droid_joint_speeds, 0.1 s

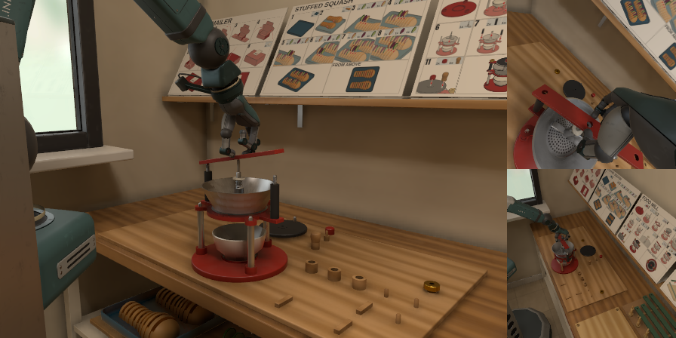R joints 42 5 123 22 -1, 412 -296 239, -9 7 -99, 75 -66 -12, 13, tips 17 27 107, 18 66 108, 6 45 63. Torso joints 650. Base. Camera -472 -366 382, 98 4 -18, 4 -100 0

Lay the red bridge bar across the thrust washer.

[0.00, 0.08, 0.05, -0.12, 0.00, 1.00, 0.000, 0.000, 0.000, 0.000, 0.000, 0.000, 0.000, 0.000, 0.000, 0.000, 0.000, 0.000, 0.00]
